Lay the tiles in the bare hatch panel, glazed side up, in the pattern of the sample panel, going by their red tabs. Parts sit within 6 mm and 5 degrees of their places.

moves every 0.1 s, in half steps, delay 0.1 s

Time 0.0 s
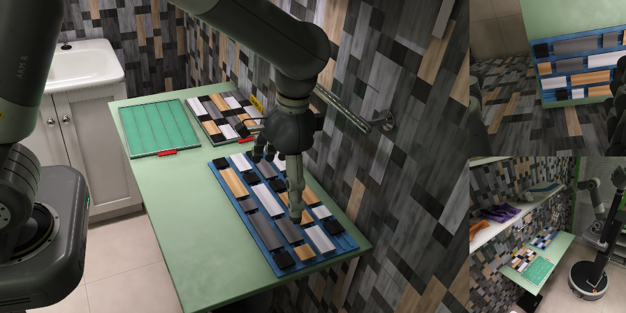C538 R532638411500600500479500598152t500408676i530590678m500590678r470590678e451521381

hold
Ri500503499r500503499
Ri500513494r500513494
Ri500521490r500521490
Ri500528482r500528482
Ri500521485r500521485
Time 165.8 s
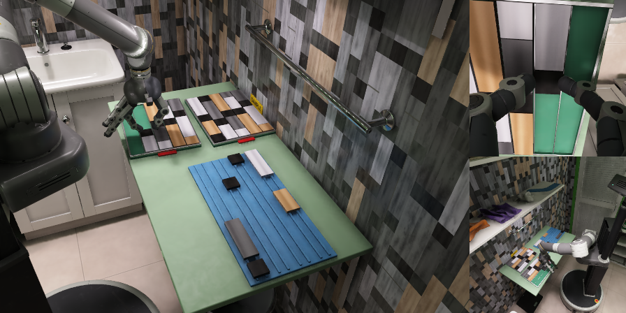C538 R439688531500600500406500466026t500473676i530624657m500523678r470622659e357566514

R555498420
R558500417
R558500417
R556500417500498500500
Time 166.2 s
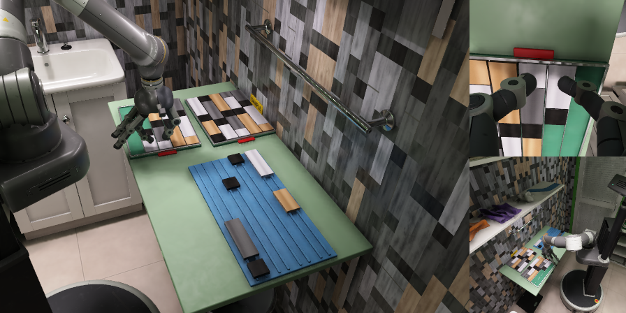C538 R451687514500600500406500465025t500474676i530624657m500523678r470622659e370562516

R556500417
R558500417
R559500418
R559500418
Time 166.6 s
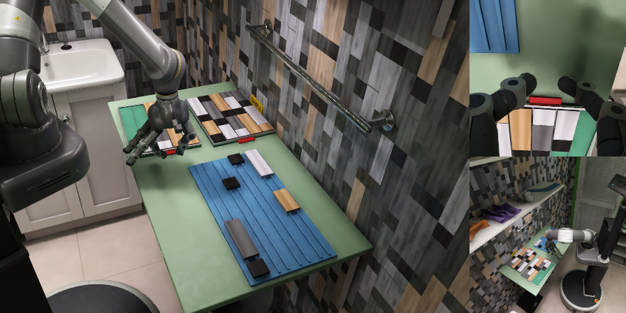C538 R464687495500600501407500464025t500474676i530624657m500523678r470622659e389559517

R558500417498498501500
R556500417
R556500417
R558498417499500498500
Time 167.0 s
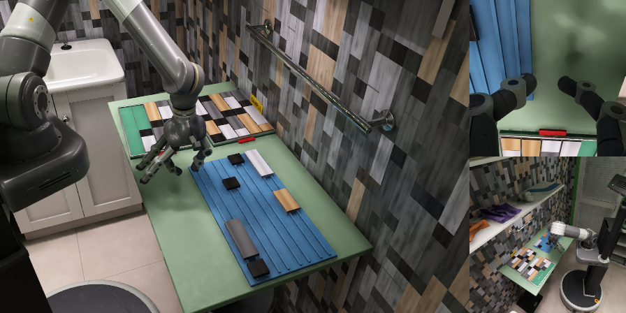C538 R477687477499600500407499463025t500474676i530624657m500523678r470622659e410558516

R558498417
R558500417
R559500418499498498500e583516469
R557500419
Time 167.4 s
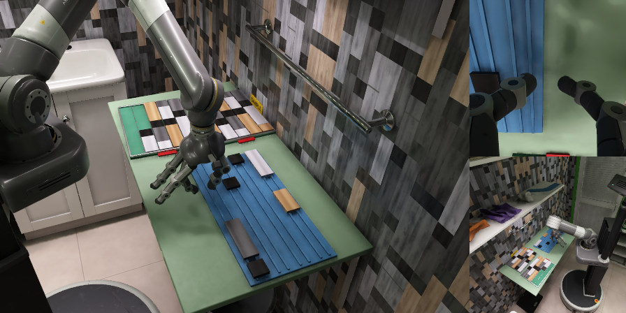C538 R490687458499600501407500462025t500474676i530624657m500523678r470622659e430559509

R556500417
R556500417
R557500419
R551498427500498500500
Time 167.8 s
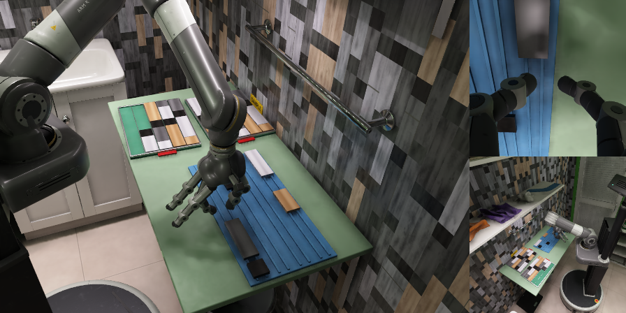C538 R503687440500600501408500461025t500474676i530624657m500523678r470622659e448562500

R540498439
R527500457
R519500475
R509500489
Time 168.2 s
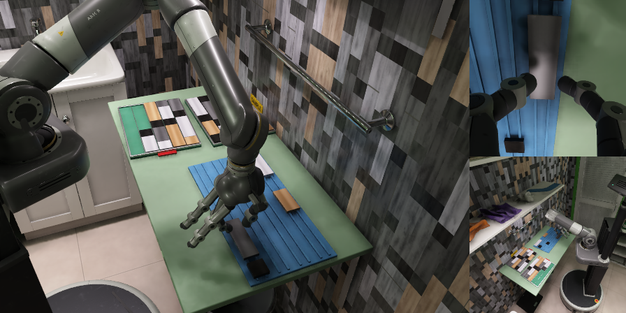C538 R512687426499600501408499461025t500474676i530624657m500523678r470622659e460565490

hold
hold
R500498500
R500500500
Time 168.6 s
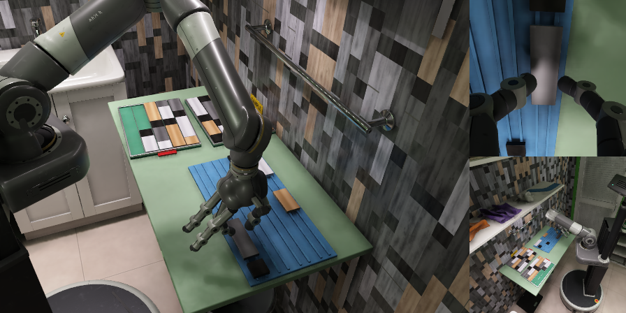C538 R513687425499600501408500461025t500474676i530624657m500523678r470622659e461565489

R500512500499500498500
R502524499497498499500
R502524499
R500518500t500505500m500496500r500502498
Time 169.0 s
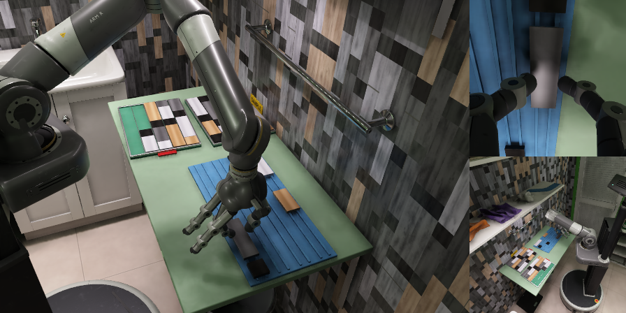C538 R513690424500600500408500460025t500474676i530624657m500523678r470622659e462567490

R498510501m500495500
Rt500505500m500495500
Rt500505500m500495500r500503497
Rt500505500m500499500
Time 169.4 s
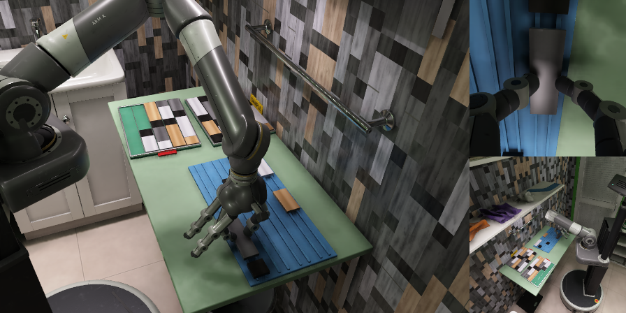C538 R513692424500600500408500460017t500478676i530624657m500519678r470621660e463568490

Rt500503499m500496498
R500502500t500507497i500496504m500489496r500501499
Rt500510495i500493506m500482492r500497503
Rt500511495m500481492r500493505
Ri500492506r500492506
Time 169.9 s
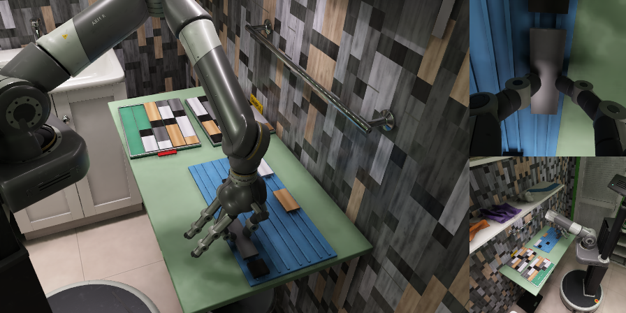C538 R513692424500600500408500460017t500479676i530622660m500520678r470619662e462568490

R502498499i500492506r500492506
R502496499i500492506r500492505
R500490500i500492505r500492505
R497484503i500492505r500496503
